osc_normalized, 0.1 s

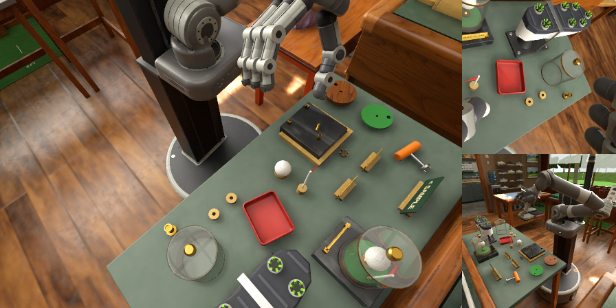R 432 -102 1181, 26 -66 -70, -51 -71 49, 109, tips 0 -68 176, 30 64 178, 0 64 178, -30 64 178. Base. Camera 582 -382 1501, -37 31 -88, 74 66 -8

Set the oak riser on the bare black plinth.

[0.009, 0.125, -0.070, 0.050, 0.075, 0.043, -0.31, 0.000, -0.035, -0.008, 0.000, 0.044, 0.000, 0.000, 0.044, 0.000, 0.000, 0.044, 0.000, 0.000, 0.000, 0.000]
